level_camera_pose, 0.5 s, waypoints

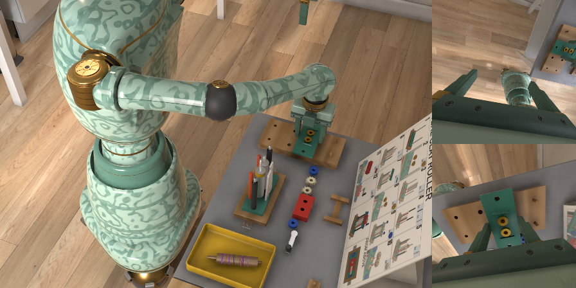R 242 1225 1097, 0 100 -1, 93 0 -38, 58. L 248 1011 1390, 0 100 0, -37 0 -93, 110. Base. Camera 1280, -1 75 66, 100 2 0
R560806524500600499593500462058 L562753598500600500463500407110 B500500500

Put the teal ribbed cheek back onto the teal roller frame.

R552781513499600499592500462048
